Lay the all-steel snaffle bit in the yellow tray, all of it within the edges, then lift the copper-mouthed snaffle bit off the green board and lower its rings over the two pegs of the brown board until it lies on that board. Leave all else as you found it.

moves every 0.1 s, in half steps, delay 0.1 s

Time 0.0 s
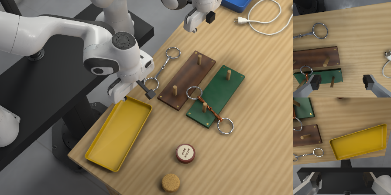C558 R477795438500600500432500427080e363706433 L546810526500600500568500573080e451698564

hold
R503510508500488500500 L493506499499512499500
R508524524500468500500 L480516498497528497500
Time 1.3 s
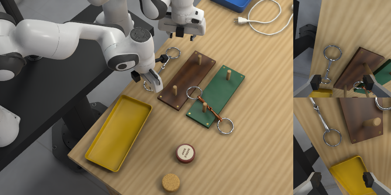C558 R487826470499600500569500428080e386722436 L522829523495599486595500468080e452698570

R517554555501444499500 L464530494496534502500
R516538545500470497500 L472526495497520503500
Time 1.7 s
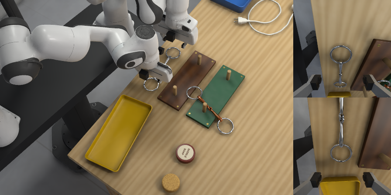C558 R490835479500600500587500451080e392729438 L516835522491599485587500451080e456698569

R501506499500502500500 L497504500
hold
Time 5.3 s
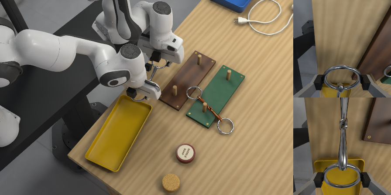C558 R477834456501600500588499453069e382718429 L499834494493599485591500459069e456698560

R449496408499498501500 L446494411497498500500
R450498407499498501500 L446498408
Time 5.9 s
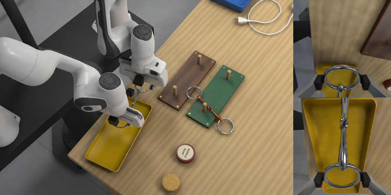C558 R459833422500600500590500456069e367708421 L480833462493599484592500462069e457701542

R459524424 L457522426
R465536435500498500500 L464536439
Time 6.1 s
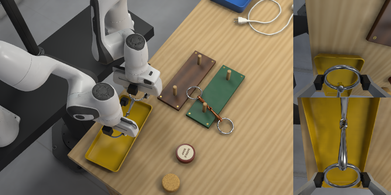C558 R454835413500600500590500456069e366708419 L475835453494599484593500463069e457704535

R470544447 L470546450500498500500
R479550461 L479550467
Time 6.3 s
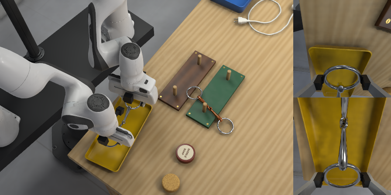C558 R450839406500600500591500457069e367710416 L471839447494599484593500463069e458707527

R486550474 L487550479497500500500
R492542485 L496544493
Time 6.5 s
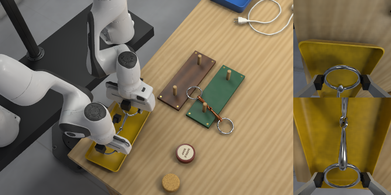C558 R448845403500600500590500457069e370712413 L469844444494599485593500464069e458710522

R496530493 L500534500
R499516499 L500518500
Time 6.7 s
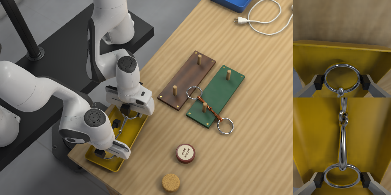C558 R447850401500600500590500457069e372714411 L469849443494598484593500463069e460712519

hold
hold
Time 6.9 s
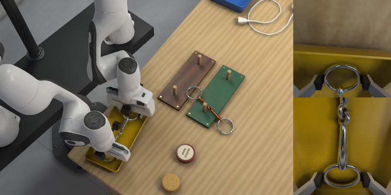C558 R447851400500600500590500457069e372714411 L469850443494598484593500464069e460713518

hold
R503500506500500500511 L499500499500500500511
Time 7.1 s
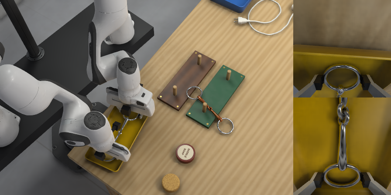C558 R447851400500600500590500457069e372714411 L469850443494598484593500464069e460713518

hold
hold
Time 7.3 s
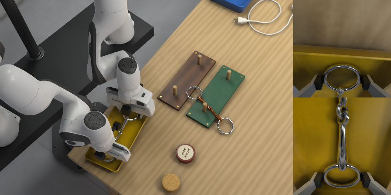C558 R447851400500600500590500457069e372714411 L469850444494598484593500464069e460713518

hold
R500498506
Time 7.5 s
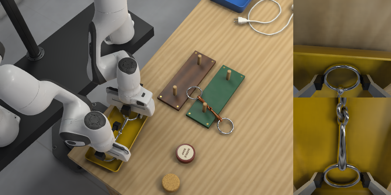C558 R447851400500600500590500457076e373714411 L469850443494598484593500464075e460713518

L500502500
hold
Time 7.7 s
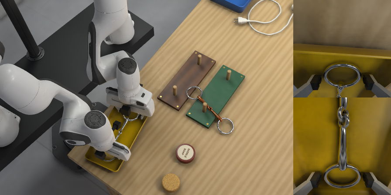C558 R447851401500600500590500457080e372714411 L469851443494598483593500464080e460713518

hold
hold
R500478500 L500470500
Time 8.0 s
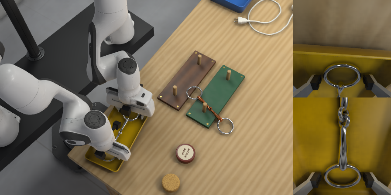C558 R447851401500600500590500457080e372714411 L469851443494598483593500464080e460713518

R500454500 L504440498500502500500
R500424500 L520422497500512500500
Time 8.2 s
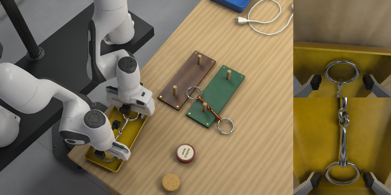C558 R447846401500600500590500457080e369711413 L469844443494598483593499463080e458709523

R501412499 L545430493501526501500
R501422499 L582452486501546501500
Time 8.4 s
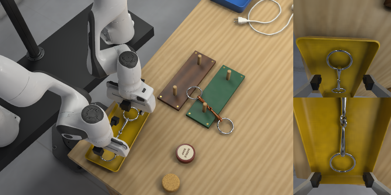C558 R447836401500600500590499457080e363707417 L473836442492598484589500454080e459706529

R501444501 L611476478501564501500
R501472499 L629490473503574503500
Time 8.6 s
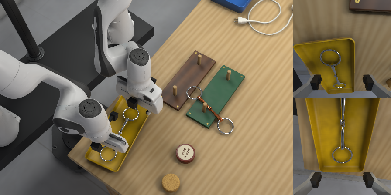C558 R448830401500600500590500457080e359705419 L485833440488599487575500434080e464707529

L632488476503576503500
R499500499 L635488476501578501500
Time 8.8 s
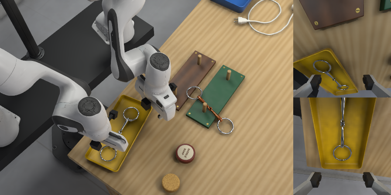C558 R448828401500600500590500457080e358704420 L500832437484598493551502414080e470710526

L635492476500578500500
L634490474500576500500
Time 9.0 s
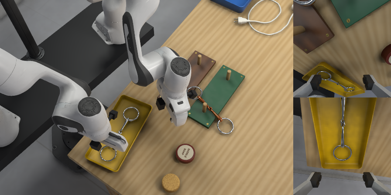C558 R447828401500600500590500457080e358704420 L511831435483598497530503405080e474712524

L634490474500576500500
L634490474500576500500
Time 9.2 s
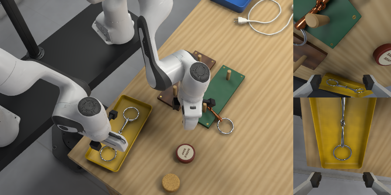C558 R447828401500600500590500457080e358704420 L530830432483598504492503400080e485721519

L632492476501574499500
L627502476501566499500
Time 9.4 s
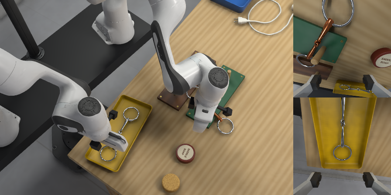C558 R447828401500600500590500457080e358704420 L545829429485598510463504407080e492729516

L617514481500556497500
L590526489499534499500
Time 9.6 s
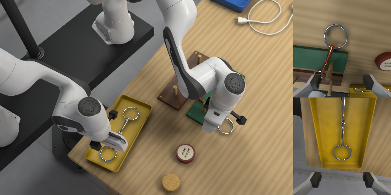C558 R447828401500600500590500457080e358704420 L558830427488598514443504418080e498738512

L556530495499512499500
L527524498
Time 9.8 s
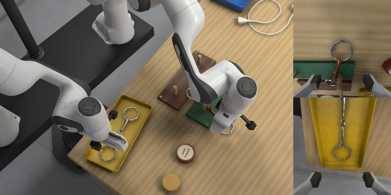C558 R447828401500600500590500457080e358704420 L564833427488598514438504422080e500742511

R500500500 L506514497
L500504497
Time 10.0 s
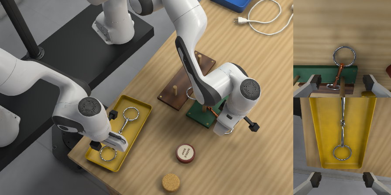C558 R447828401500600500590500457080e358704420 L566835427489598514438504422080e502746510

hold
hold
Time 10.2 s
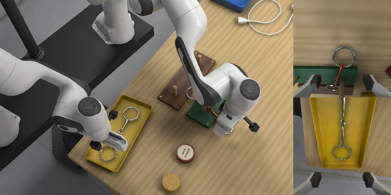C558 R447828401500600500590500457080e358704420 L566835427489598514438504422080e502746510

hold
hold
hold
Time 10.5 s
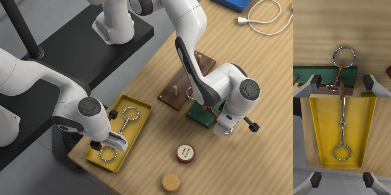C558 R447828401500600500590500457080e358704420 L566835427489598514438504421080e502746510

L496526499499508501500
L493550499499518501500
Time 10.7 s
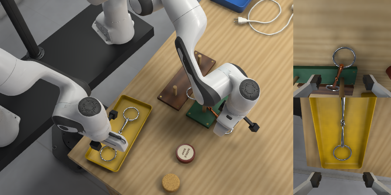C558 R447828401500600500590500457080e358704420 L566836427489598514438504422080e502746510

L493562502500518503500
L496550499499514501500
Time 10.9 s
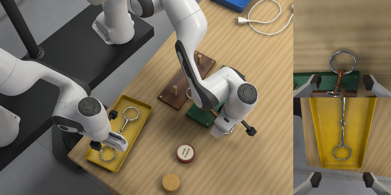C558 R447828401500600500590500457080e358704420 L565844427489598515431503428080e503750509

L499540499
L499530499499502499500
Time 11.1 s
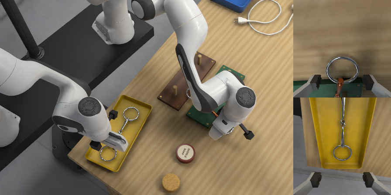C558 R447828401500600500590500457080e358704420 L565849427489598515429503430080e504752509

L500516500
L500508500500500500460
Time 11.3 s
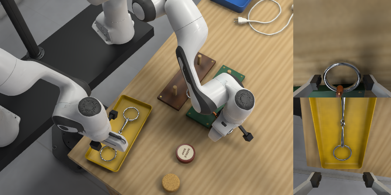C558 R447828401500600500590500457080e358704420 L565851427490598514428503430080e504753508

L500506500500500500460
L499506501500500500460
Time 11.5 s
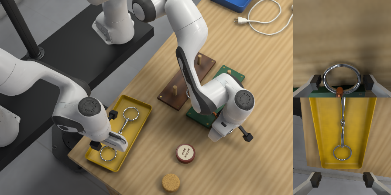C558 R447828401500600500590500457080e358704420 L565851427490598514428503430080e504753508

L500502500500500500460
L500500500500500500490
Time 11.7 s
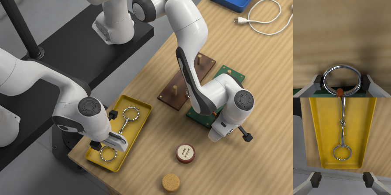C558 R447828401500600500590500457080e358704420 L565852427490598514428503430069e504754508

L500500500500500500490
L500500500500500500490
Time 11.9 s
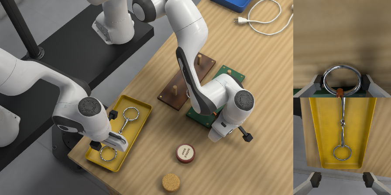C558 R447828401500600500590500457080e358704420 L565852427490598514428503430069e504753508

hold
hold
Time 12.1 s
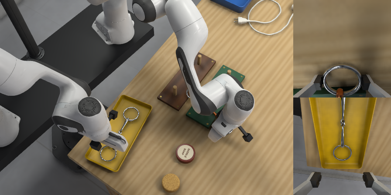C558 R447828401500600500590500457080e358704420 L565852427490598514428503430069e504754508

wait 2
L500476500
L499452501497500497500
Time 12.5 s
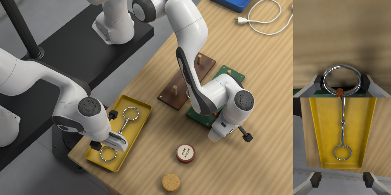C558 R448828401500600500590500457080e358704420 L565851427490598514428503430069e504753508

L495438509484498485500
L486440517474498475500
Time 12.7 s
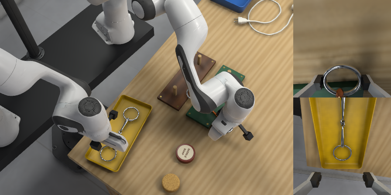C558 R448828401500600500590500457080e358704420 L564845427492599512428503430069e502744512

L481438526465496467500
R500500500 L478432529456490459500
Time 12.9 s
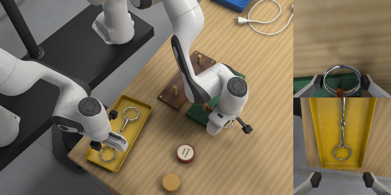C558 R447828401500600500590500457080e358704420 L563840428500600504429503429069e500738514

L474430533459488459500e429410543
L470436532468490464500
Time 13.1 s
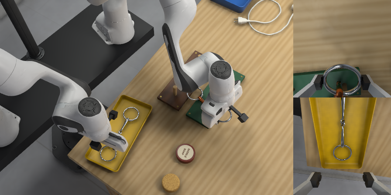C558 R447828401500600500590500457080e358704420 L560831433520597484433501425069e490721523

L468444528473490467500
L468448531476490472500
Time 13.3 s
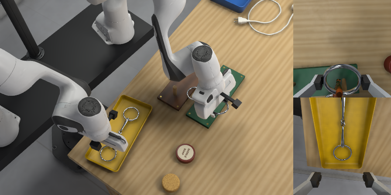C558 R447828401500600500590500457080e358704420 L557825435530592476436501424069e486717524

L468448531482490481500e440466515
R500500500 L470452532490490485500e448470520
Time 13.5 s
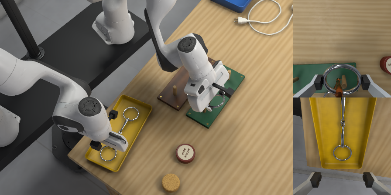C558 R447828401500600500590500457080e358704420 L554819439541585468439500421069e478713526

L473452535491490486500e450472524
L469446542494488486500e450468541
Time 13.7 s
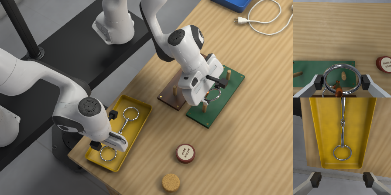C558 R448828401500600500590500457080e358704420 L550814443548581466442499418069e472709528

L466442551495486487500
L465428555495482487500
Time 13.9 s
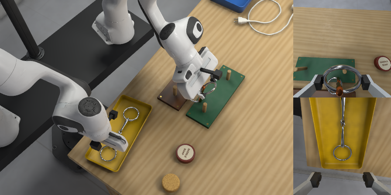C558 R447828401500600500590500457080e358704420 L545806449555576465447499415069e464704537

L464410556495480487500
L463392551498474490500
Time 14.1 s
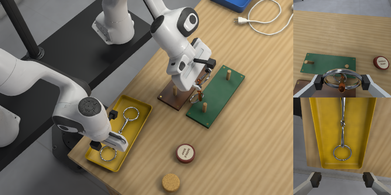C558 R448828401500600500590500457080e358704420 L542800453559573466451499413069e465701545

L467386541501468496500
L468404531501460499500
